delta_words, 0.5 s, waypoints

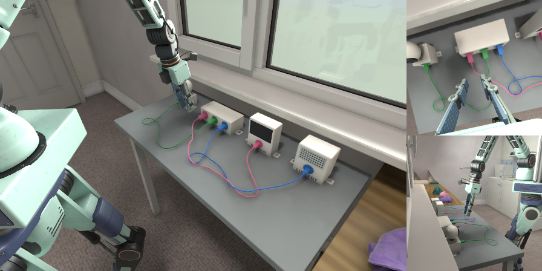R -88 450 779, 17 98 14, 67 -1 -74, 36. Base. Camera 578, -3 61 79, 100 5 0

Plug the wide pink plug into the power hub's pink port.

R left 36 up 35 near 33 tipaway 0 B500500500
